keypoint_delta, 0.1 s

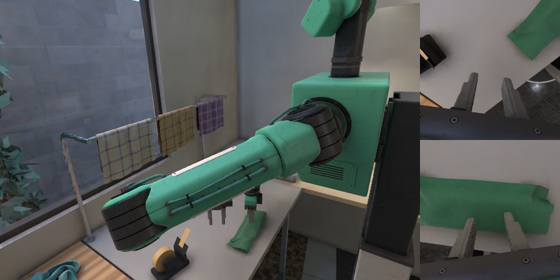R 146 671 845, 1 100 0, 24 0 97, 40. L -4 563 694, 0 100 0, 100 0 1, 35. Base. Camera 730, -2 34 94, 100 5 0

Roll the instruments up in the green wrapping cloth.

R505495513508499498491499501 L513515504501500492501500507 B500500500
